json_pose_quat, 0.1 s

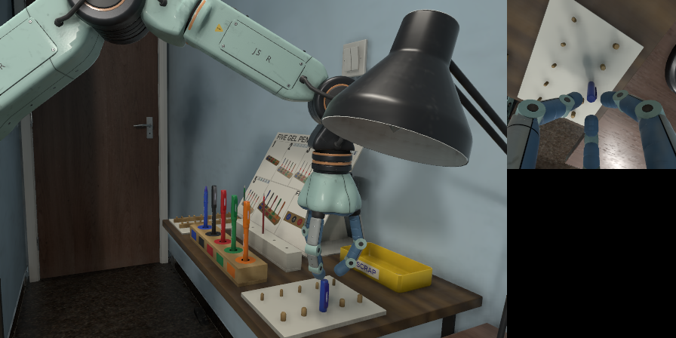R 473 -315 84, 0 1 -100, -21 -98 -1, 26, tips 0 -21 147, 18 10 147, -18 10 147. Base. Camera 31 -698 309, 60 79 -13, 79 -61 2
{"arm": {"position": [0.473, -0.315, 0.084], "rotation": [0.003, -0.994, 0.105, 0.002], "gripper": 0.026, "thumb": [0.000, -0.021, 0.147], "index": [0.018, 0.010, 0.147], "middle": [-0.018, 0.010, 0.147]}, "base": [0.000, 0.000, 0.000]}

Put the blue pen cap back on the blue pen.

{"arm": {"position": [0.473, -0.315, 0.065], "index": [0.018, 0.011, 0.147]}}
